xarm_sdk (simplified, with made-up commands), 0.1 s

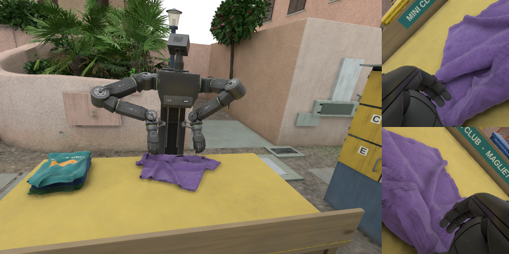R 373 -132 843, 0 1 -100, 99 12 0, 36, tips 13 15 104, 18 64 105, 4 64 105, -11 64 102, -23 65 92. L 367 108 841, 1 0 -100, -100 -8 -1, 35, tips 13 -15 104, 18 -63 105, 4 -63 105, -11 -63 102, -23 -65 91. Base. Camera 1341 -164 1329, -92 22 -32, 20 98 7
right.set_servo_cartesian([372.8, -132.0, 842.6, 179.7, -0.3, 97.0])
right.set_gripper_position(377)
right.move_thumb(13.1, 15.3, 104.5)
right.move_index(17.7, 63.7, 105.3)
right.move_middle(3.7, 63.5, 105.2)
right.move_ring(-10.6, 63.9, 102.2)
right.move_little(-23.3, 65.3, 91.7)
left.set_servo_cartesian([366.8, 107.8, 840.8, -179.7, -0.1, -85.2])
left.set_gripper_position(371)
left.move_thumb(12.6, -15.4, 104.4)
left.move_index(17.8, -63.4, 105.0)
left.move_middle(3.8, -62.9, 105.2)
left.move_ring(-10.6, -63.4, 101.8)
left.move_little(-23.2, -65.1, 91.4)
base.move(0.0, 0.0, 0.0)

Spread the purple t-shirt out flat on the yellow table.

right.set_servo_cartesian([378.9, -136.0, 864.2, 180.0, 0.0, 95.0])
right.set_gripper_position(375)
right.move_thumb(13.0, 15.4, 104.5)
right.move_index(17.7, 63.2, 105.8)
right.move_ring(-10.5, 64.0, 102.1)
right.move_little(-22.7, 65.2, 91.3)
left.set_servo_cartesian([381.2, 104.9, 863.3, -180.0, 0.2, -88.8])
left.set_gripper_position(375)
left.move_thumb(12.5, -15.5, 104.4)
left.move_middle(3.8, -62.8, 105.2)
left.move_little(-23.5, -64.5, 92.2)
